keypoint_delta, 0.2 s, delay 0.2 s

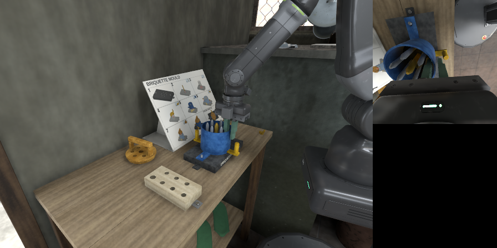R 156 319 622, 0 100 1, 76 1 -65, 15. Camera 418, 0 41 91, 100 0 0

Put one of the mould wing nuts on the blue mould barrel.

R499472501499500499501500502
